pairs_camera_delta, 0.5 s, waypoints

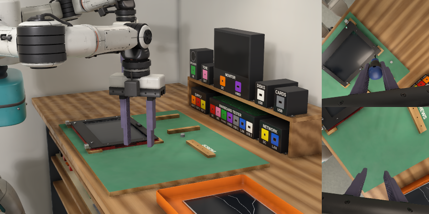R -54 83 1225, 2 97 25, 95 6 -30, 50. L -111 -122 1656, 2 97 25, 26 -25 93, 31. Base. Camera 489, -2 -97 -25

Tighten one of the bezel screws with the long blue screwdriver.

R: position x=+0 y=+0 z=+0 | L: position x=-1 y=-7 z=-1 rotation rx=-0.6 ry=-35.2 rz=-9.2 grip=-31 | base forward=+0 left=+0 turn_left=+0.0
